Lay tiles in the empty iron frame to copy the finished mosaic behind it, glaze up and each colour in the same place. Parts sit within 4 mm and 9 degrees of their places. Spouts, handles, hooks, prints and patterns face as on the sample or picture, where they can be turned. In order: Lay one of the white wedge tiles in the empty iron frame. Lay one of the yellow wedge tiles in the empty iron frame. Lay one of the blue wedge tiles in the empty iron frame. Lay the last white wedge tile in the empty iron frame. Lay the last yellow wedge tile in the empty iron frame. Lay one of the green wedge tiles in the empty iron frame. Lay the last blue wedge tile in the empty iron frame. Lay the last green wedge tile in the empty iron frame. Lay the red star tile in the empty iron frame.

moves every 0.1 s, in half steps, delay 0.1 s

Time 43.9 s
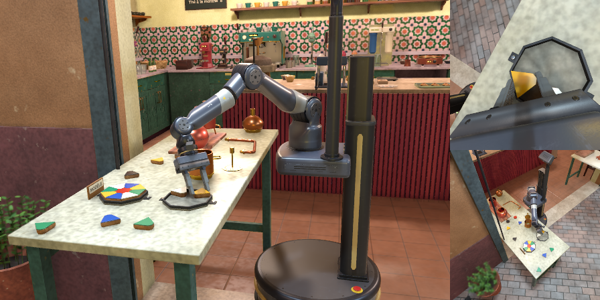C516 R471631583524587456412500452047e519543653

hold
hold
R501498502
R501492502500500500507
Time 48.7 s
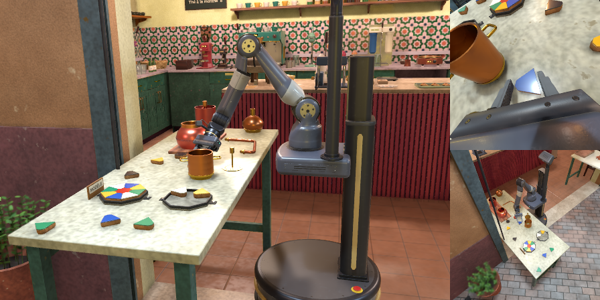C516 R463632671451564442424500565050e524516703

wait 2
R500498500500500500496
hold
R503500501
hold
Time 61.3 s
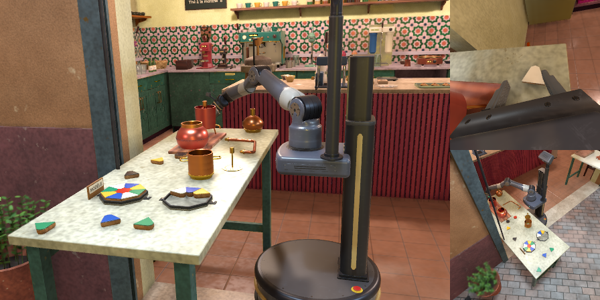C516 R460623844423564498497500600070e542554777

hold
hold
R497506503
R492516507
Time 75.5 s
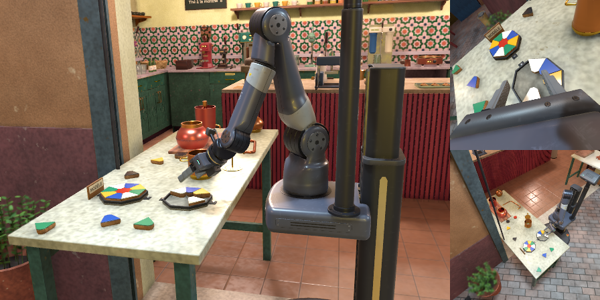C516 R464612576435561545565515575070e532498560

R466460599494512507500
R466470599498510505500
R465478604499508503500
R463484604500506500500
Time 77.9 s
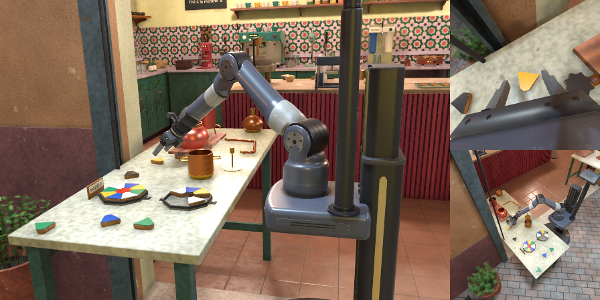C516 R425623693438570537551500586070e508531623

hold
hold
R502498499
hold
R499502503500502500500
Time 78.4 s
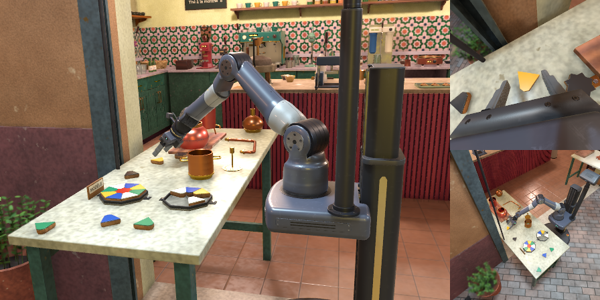C516 R425623693438570536550500587070e507531623

R497508508500504500500
R492518512500506500500
R489528515501506502500
R487530516501506502500
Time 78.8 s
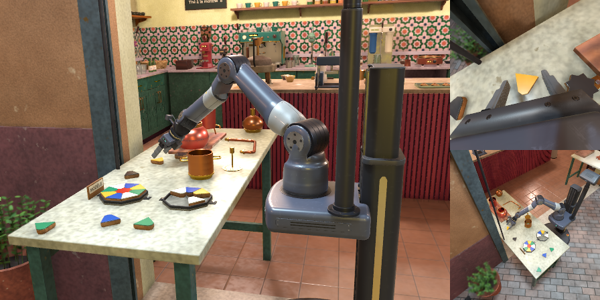C516 R424627695439570538553500585070e506534624

R491524510
R495512504500500500480
R498506501
R500500500
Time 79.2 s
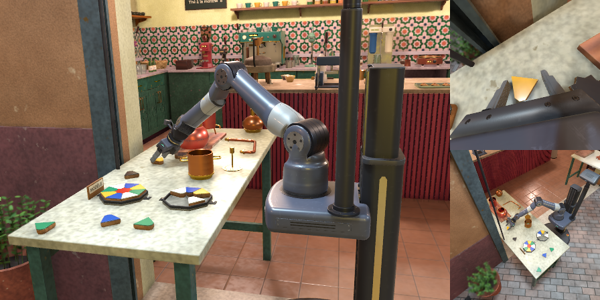C516 R422631697439569539554500584063e503539626

hold
hold
hold
R502498499500500500496
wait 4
R503496497
hold
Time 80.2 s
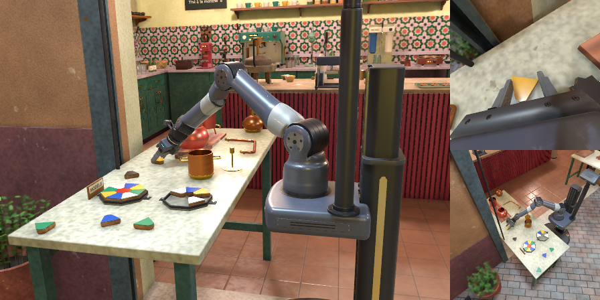C516 R421632697439569539554500584053e503539626

hold
hold
R502486499
R501474497
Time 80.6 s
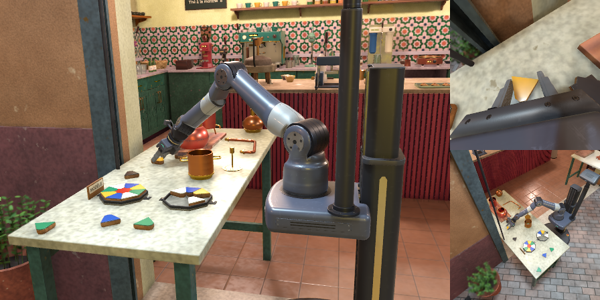C516 R422631697439570539554500584053e503539626

R503454492503498501500
R507436480504496500500
R514428454504488499500
R519432428502478495500
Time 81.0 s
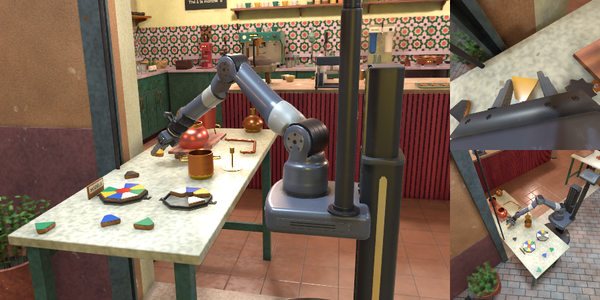C516 R423620693438569539552498585053e506533623

R523444410501472491500
R527454399501468491500
R530466394501466491500
R529472392501464491500
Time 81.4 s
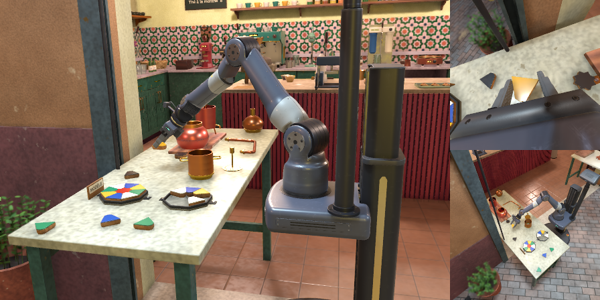C516 R428609673436572526533494594053e513518613

R529478388500464494500
R531484387500462494500
R531490385500462496500
R531494385499462496500
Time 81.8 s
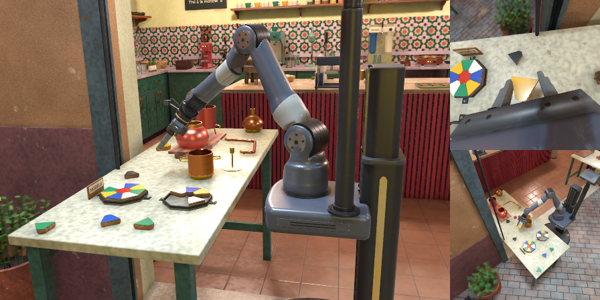C516 R434605649435575510505492600053e520508603

R531496387499460498500
R530500390498460501500
R529504392496460501500
R531506392496460501500
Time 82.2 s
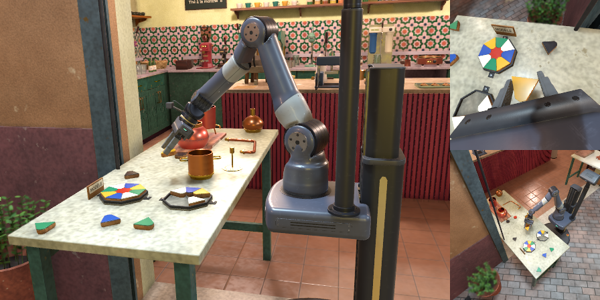C516 R440605625436576490477492597053e526503594

R530510394496462501500
R528514395496462501500
R527518397495462504500
R527522399493462505500
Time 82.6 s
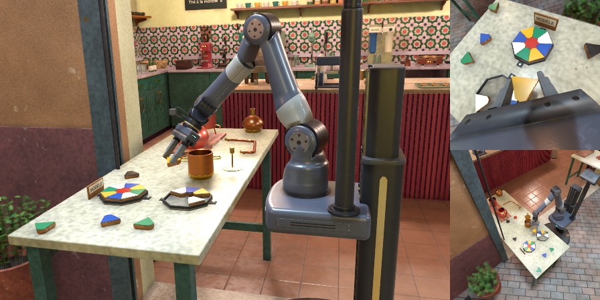C516 R446608601441575471450494586053e528501589

R528528406491464504500
R525534411490466502500
R520536430492472501500
R517534449492478501500
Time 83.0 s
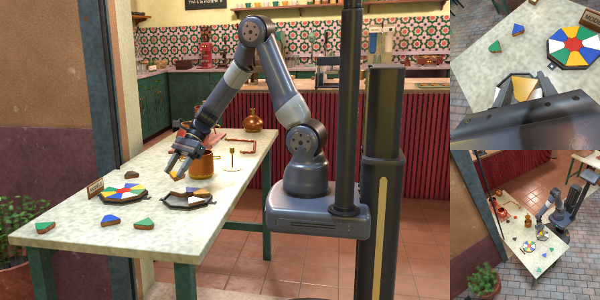C516 R451615581449572452429497570053e523502588

R511526468494486500500
R506518483496492500500
R503508492497496499500
R501502497
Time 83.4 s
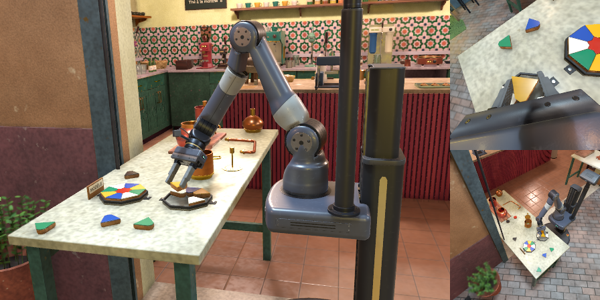C516 R452620574454569444422500563053e517506589

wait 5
R503500501
hold
R501500502
hold
hold
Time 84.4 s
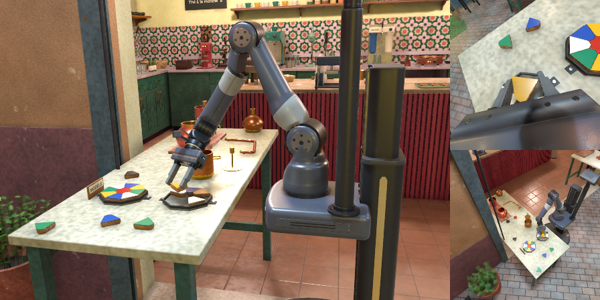C516 R452621574455570444422500563053e516506590

R492502497
R484508493
R479516491500498500500
R477520492
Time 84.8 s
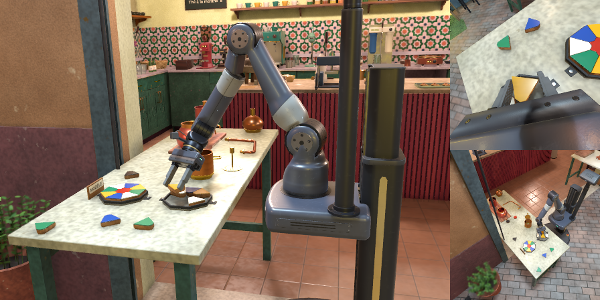C516 R450622573455570444422500563053e514507589

R483524494
R490524497
R497522499
R502518499
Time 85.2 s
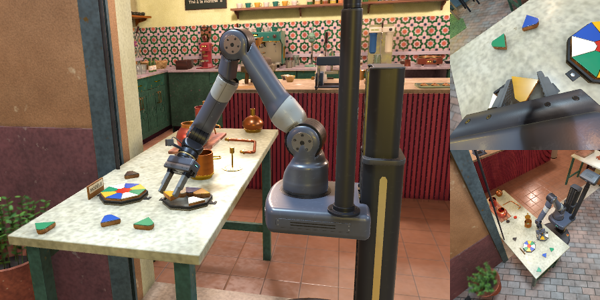C516 R446627572455570444422500562053e508511590

R503516501
R503512501
R500506500
hold
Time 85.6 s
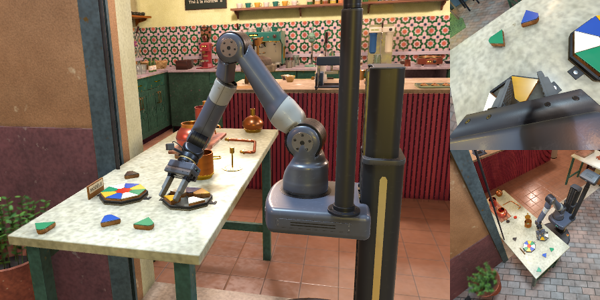C516 R447631572455570444422500562053e506514591

R500500500
hold
hold
R501500502500500500510
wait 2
